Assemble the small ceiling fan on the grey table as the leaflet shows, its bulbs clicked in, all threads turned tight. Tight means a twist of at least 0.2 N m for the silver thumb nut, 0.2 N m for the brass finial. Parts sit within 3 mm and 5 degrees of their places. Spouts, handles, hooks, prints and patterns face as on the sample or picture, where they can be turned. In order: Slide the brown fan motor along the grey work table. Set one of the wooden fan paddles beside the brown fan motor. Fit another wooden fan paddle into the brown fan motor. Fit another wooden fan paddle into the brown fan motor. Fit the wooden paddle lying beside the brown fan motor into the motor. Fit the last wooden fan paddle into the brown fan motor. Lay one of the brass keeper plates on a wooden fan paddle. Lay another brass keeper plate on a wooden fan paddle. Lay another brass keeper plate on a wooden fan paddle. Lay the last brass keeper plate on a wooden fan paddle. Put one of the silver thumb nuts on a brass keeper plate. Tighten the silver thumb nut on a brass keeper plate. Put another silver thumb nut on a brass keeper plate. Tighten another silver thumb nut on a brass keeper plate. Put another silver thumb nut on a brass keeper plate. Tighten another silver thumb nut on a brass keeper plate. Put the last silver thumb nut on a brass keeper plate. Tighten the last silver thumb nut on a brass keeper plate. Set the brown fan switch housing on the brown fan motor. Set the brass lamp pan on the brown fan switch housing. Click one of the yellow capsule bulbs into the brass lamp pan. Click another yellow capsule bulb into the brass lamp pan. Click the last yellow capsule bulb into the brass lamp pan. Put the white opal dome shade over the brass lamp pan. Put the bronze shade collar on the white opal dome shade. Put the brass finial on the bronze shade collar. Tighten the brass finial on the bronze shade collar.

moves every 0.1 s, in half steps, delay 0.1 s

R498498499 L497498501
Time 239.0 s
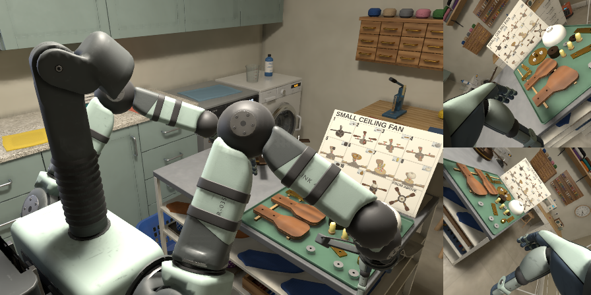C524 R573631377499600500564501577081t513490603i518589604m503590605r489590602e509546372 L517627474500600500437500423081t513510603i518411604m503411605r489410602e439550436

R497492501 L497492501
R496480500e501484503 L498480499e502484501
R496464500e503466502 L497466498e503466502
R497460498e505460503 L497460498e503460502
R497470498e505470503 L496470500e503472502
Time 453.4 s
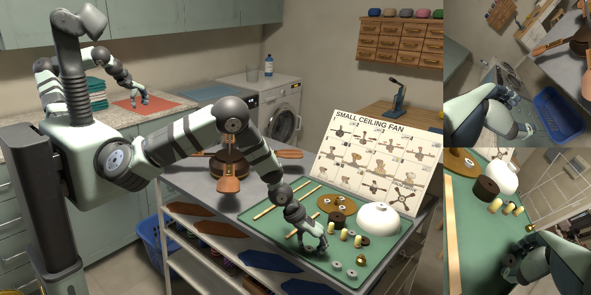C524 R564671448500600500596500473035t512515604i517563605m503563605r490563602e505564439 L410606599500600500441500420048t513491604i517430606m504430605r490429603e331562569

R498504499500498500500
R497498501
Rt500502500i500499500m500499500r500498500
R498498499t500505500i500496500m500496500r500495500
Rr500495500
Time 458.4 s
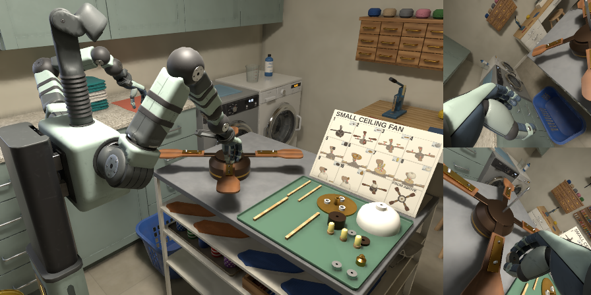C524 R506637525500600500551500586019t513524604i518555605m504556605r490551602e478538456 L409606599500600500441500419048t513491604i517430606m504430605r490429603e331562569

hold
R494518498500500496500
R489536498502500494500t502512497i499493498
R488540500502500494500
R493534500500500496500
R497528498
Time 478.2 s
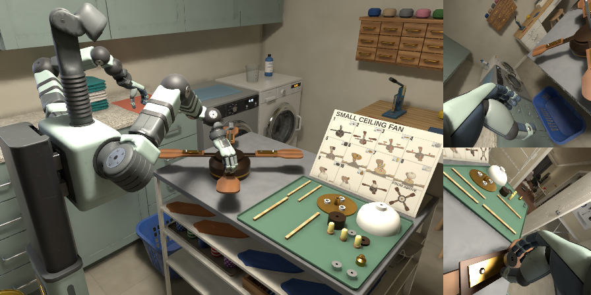C524 R504647525500600500552500415035t513515604i518562605m503562605r490557602e464563499 L409606599500600500441500419048t513491604i517430606m504430605r490429603e331562569

R502500497500440500500t500496500i500503500m500504500r500507500
R500498496500410500500i500504500r500506500
R498498496500400500500
R497498498500398500500
R498498499500396500500
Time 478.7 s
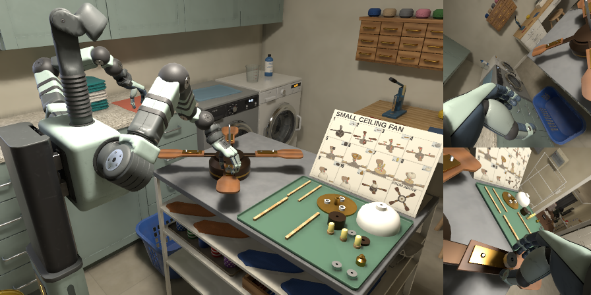C524 R505647525500600500589500455043t513511604i518567605m503567605r490567602e465553491 L409606599500600500441500420048t513491604i517430606m504430605r490429603e331562569

R501498498502396501500
R501500498502398501500
R499500497500398500500
R499500497501398498500
R499498497500398500500e583508403
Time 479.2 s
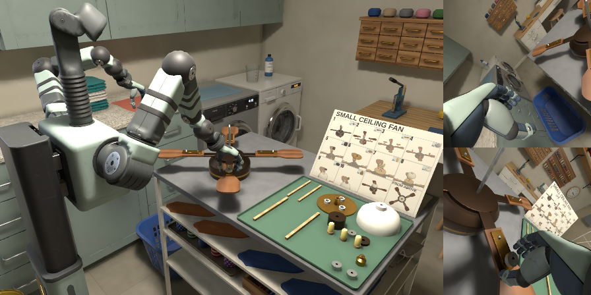C524 R504647526499600499589501546044t513511604i518568605m503567605r490568602e473543473 L409606599500600500441500420048t513491604i517430606m504430605r490429603e331562569

R499500497500398500500
R499500497500398500500
R499500497501396498500
R499498497501394498500
R499500497500396500500
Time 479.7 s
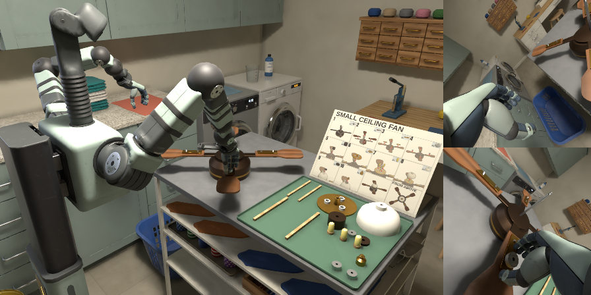C524 R504647526500600500517500599044t513511604i518568605m503567605r490568602e491548452 L409606599500600500441500420048t513491604i517430606m504430605r490429603e331562569

R498500499500396500500t500505500i500496500m500497500r500497500
R498500499500396500500t500506500i500495500m500495500r500495500
R499498497498396499500t500505500
R498498496498396499500i500499500m500499500
R498498496500396500500t500507499i500497500m500499500
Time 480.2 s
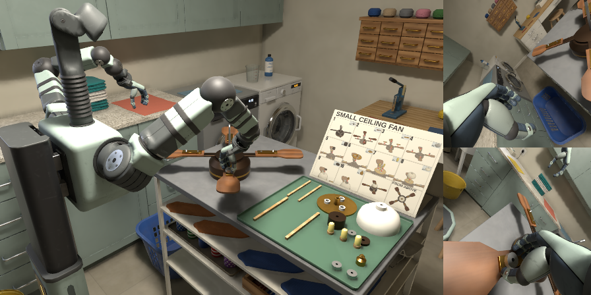C524 R504647526500600500431500572036t513516604i518564605m504563605r490564602e497557458 L409606599500600500441500420048t513491604i517430606m504430605r490429603e331562569

R498500496500398500500t500499500i500500501
R498500496500418500500t500503500i500498500m500498500
R498500496498458499500t500497501i500499500m500499500
Ri500499500
hold
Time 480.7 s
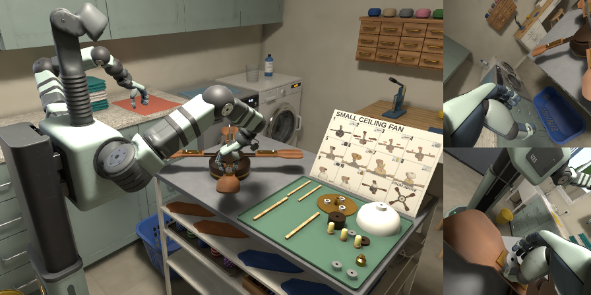C524 R504647526500600500400500505031t513518604i518562605m504562605r490563602e497566473 L409606599500600500441500420048t513491604i517430606m504430605r490429603e331562569

Rt500504500i500497500m500497500r500497500
Rt500506500i500494500m500495500r500496500
Rr500496500
Rt500500499i500495500m500495500r500496500
Ri500494500m500495500r500496500
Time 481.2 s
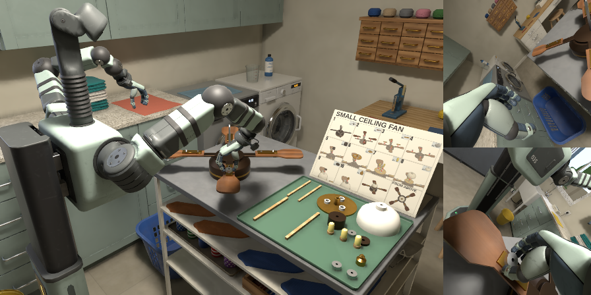C524 R504647526501600500400501506025t513520605i517557605m504558605r490560602e496566473 L409606599500600500441500420048t513491604i517430606m504430605r490429603e331562569

Rt500499500i500494500m500495500r500496500
Ri500499500m500495500r500496500
Rm500495500r500496500
Rt500505499i500496499m500500499r500494500
Rt500509498i500493498m500499499r500493500
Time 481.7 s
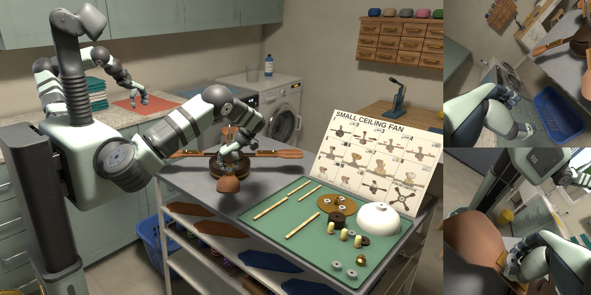C524 R504647526501600500400501506023t513518605i518554606m504552606r490554602e496565473 L409606599500600500441500420048t513491604i517430606m504430605r490429603e331562569

R499498497502522501500t500507499m500500499
R499498497502562501500t500507498m500497499r500495500
R499498497502592501500t500507499
R499498497500602500500i499494499e505462428
R499498497500602500500t501506499
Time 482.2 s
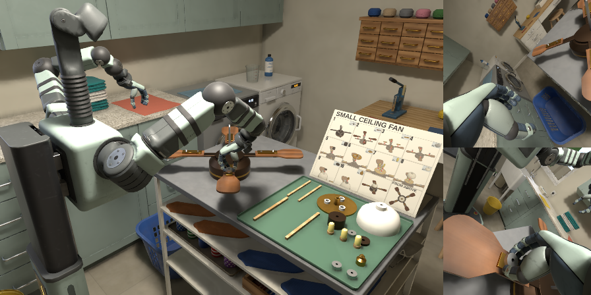C524 R504647526500600500410500543021t512520604i518552605m503553605r490546602e497561465 L409606599500600500441500420048t513491604i517430606m504430605r490429603e331562569

R501500498500602500500
R501500498502602501500t502506499m500496499
R501500498503604499500t502507499i500494498m500495498
R502500497501604498500t502508498i500493498
R502500497500604500500
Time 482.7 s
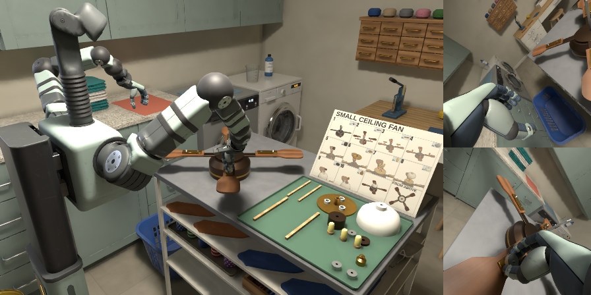C524 R503647526499600500480500598020t512521604i518552606m503554606r490545602e495552451 L409606599500600500441500419048t513491604i517430606m504430605r490429603e331562569

R500500496500602500500
R500498496500602500500
R500498496500602500500
R500498496500604500500
R499498494498604499500
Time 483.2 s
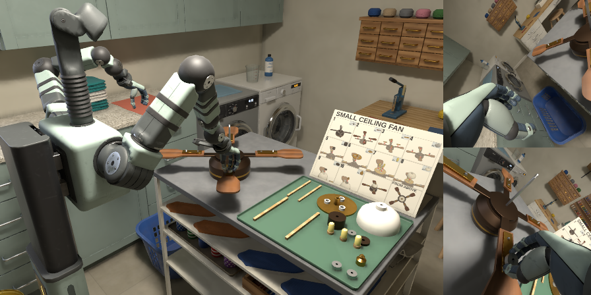C524 R504647526499600500567500574019t513522604i519552606m503554606r490545602e482543463 L409606599500600500441500419048t513491604i517430606m504430605r490429603e331562569

R499498494498604499500
R500500493500604500500
R500500493500604500500
R499498494499604502500
R497498493499604502500
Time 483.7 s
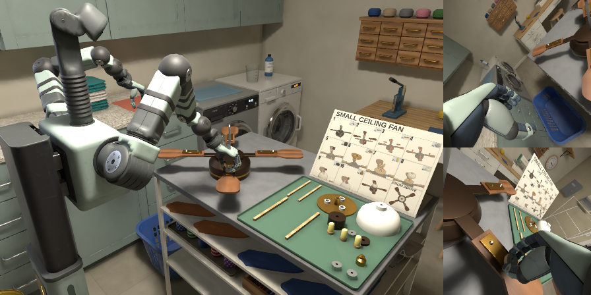C524 R505647526500600501600500491019t514521604i519552606m503553605r490545602e467547485 L409606599500600500441500420048t513491604i517430606m504430605r490429603e331562569

R497500493500604500500
R496498495500602500500
R495498497502580501500
R495498497502538501500
hold
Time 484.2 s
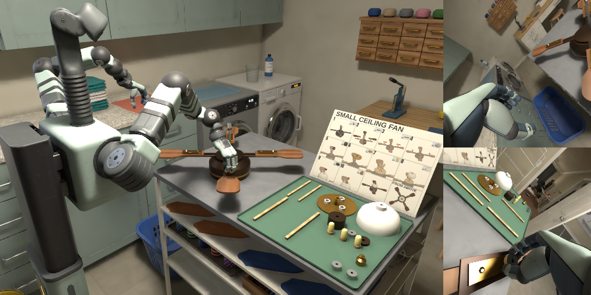C524 R505647525501600500555500417019t514521604i519551606m503553605r490545602e465562498 L409606599500600500441500420048t513491604i517430606m504430605r490429603e331562569

hold
R496498500
hold
hold
Rt499504500i499496499m500498500
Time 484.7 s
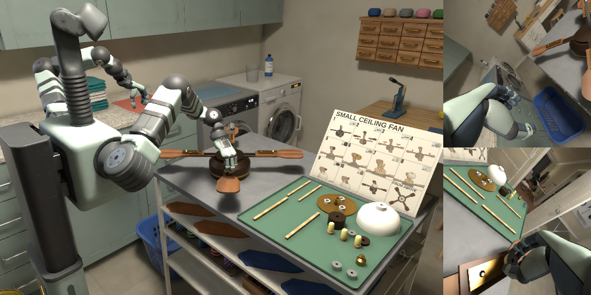C524 R505647525501600500551500414020t514520604i519552606m503553606r490545602e464563499 L409606599500600500441500420048t513491604i517430606m504430605r490429603e331562569

Rt500499500i500499500m500499500
Ri500501500m500501500r500501500
hold
Rt500499499i500501499m500501499r500502500
Rt500498500r500502500
Rt500495500i500504499m500505499r500506500
Rt499494501i499509499m500509500r500510500
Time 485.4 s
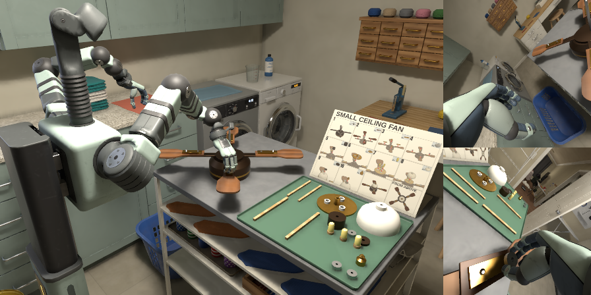C524 R505647525500600500552500414025t514519604i519555606m503556605r490547602e464563499 L409606599500600500441500419048t513491604i517430606m504430605r490429603e331562569

R499498497500500500500t499496501i499510499m500508500r500513500
R500500496t499500500i499505499m500503500r500511500
R500500496i499500500
Rt500502500
R500498496500478500500t500497500i500503500m501503500r500506500
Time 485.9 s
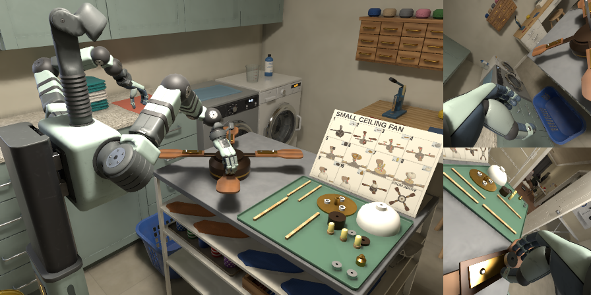C524 R504647525500600500552500414035t513515604i518563605m503563605r490562602e464563499 L409606599500600500441500419048t513491604i517430606m504430605r490429603e331562569

R500498496500438500500t500495500i500505500m501505500r500506500
R500498496500410500500t500496500
R498498496500398500500m500503500
R497498498500398500500
R498500499500398500500
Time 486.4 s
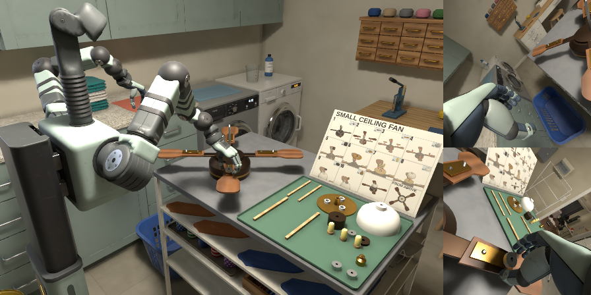C524 R504647525500600500593500465044t513511604i518568605m504568605r490568602e465552491 L409606599500600500441500420048t513491604i517430606m504430605r490429603e331562569

R500500500500398500500
R501500498500398500500
R499498497500398500500e562480416
R498498496500398500500
R500500496500396500500
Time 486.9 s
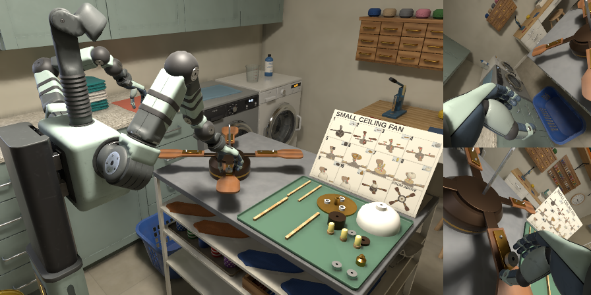C524 R504647526499600499584501554044t513511604i518568605m504568605r490568602e473543473 L409606599500600500441500420048t513491604i517430606m504430605r490429603e331562569

R502500497500398500500
R499500497500398500500
R498498499500396500500
R498498499501396498500
R499500497501396498500
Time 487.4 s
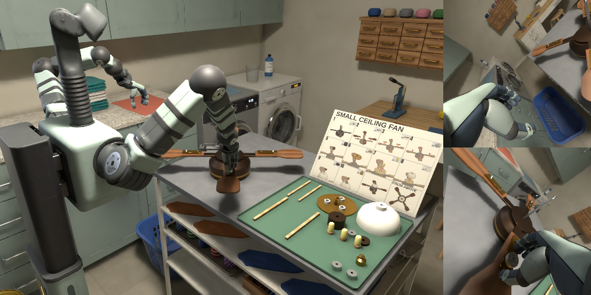C524 R504647526500600499508501600044t513511604i518568605m504568605r490568602e491548452 L409606599500600500441500420048t513491604i517430606m504430605r490429603e331562569

R499500497500394500500t500504500i500496500m500497500r500497500
R499500497500396500500t500505500i500495500m500495500r500495500
R498500499500396500500
R498500496500398500500t500503500i500499500m500499500
R498498496498396499500t500507499i500497500m500499500
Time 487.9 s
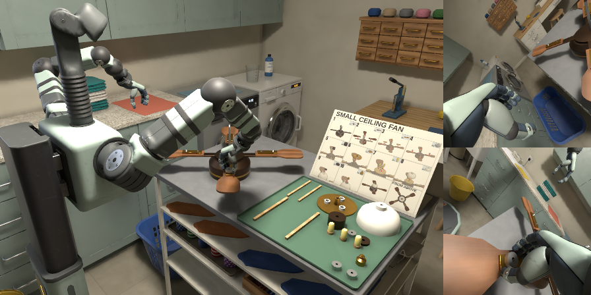C524 R504647526500600500424500565036t513515604i518563605m504563605r490563602e498557458 L409606599500600500441500420048t513491604i517430606m504430605r490429603e331562569

R498498496498396499500t499500500i500500501
R498498496497420501500t500503500i500497500m500498500
R498500496499460502500t500498500i501500500m500499500
Ri500500499
R499498494t500498500i500501500
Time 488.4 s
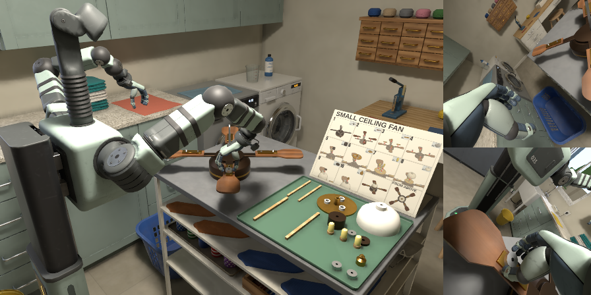C524 R504647526500600500400500505031t513518604i518561605m504562605r490563602e497566472 L409606599500600500441500420048t513491604i517430606m504430605r490429603e331562569

Rt500503500i500496500m500497500r500497500
Rt500504500m500495500r500495500
Rt500504500i500495500
Rt500499500i500495500m500495500r500495500
Ri500495500m500495500r500495500
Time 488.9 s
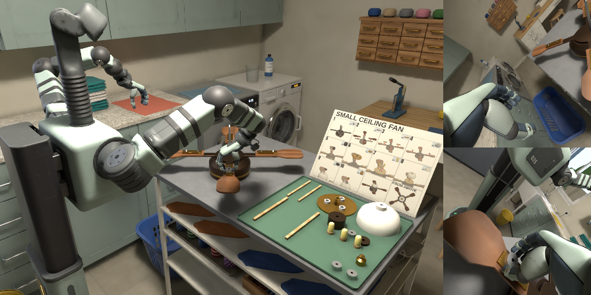C524 R504647525500600500400500506026t513519604i518557605m504558605r490558602e497566472 L409606599500600500441500420048t513491604i517430606m504430605r490429603e331562569

Ri500495500m500495500
Ri500495500m500495500r500495500
Ri499500500m500495500r500495500
Rt500504499i499498499m500500499r500494500
Rt500509499i499496499m500499499
R501500498500522500500t500508499
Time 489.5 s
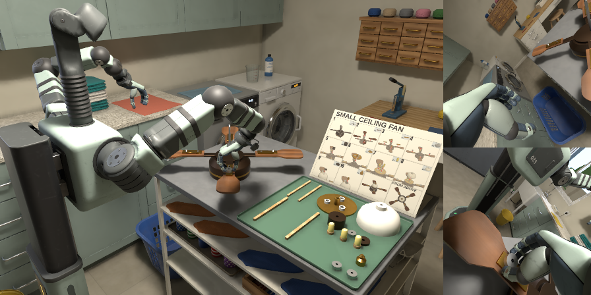C524 R504647526500600500400500506023t513518604i517553605m504552606r490550602e497566472 L409606599500600500441500419048t513491604i517430606m504430605r490429603e331562569

R499500497500562500500i500495499m500497499
R499498497501592498500t500504499
R499498497503602499500e505462428
R501500498502604501500
R501500498500602500500t501505500
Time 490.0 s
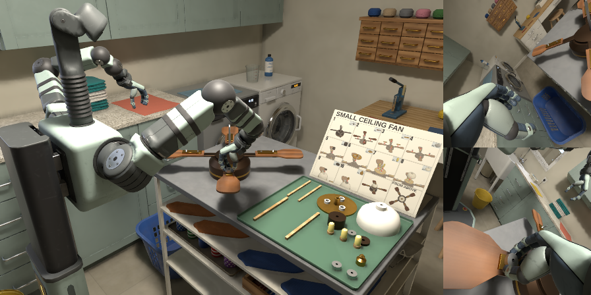C524 R503647526500600500419500559021t512520604i518552606m503553605r490548602e498559461 L409606599500600500441500420048t513491604i517430606m504430605r490429603e331562569

R501500498500604500500t501506499
R502500497500604500500t502507499i500495499m500496499
R502500497500604500500i500495498
R502500497501602498500m500495498
R500500496501604498500t501505499
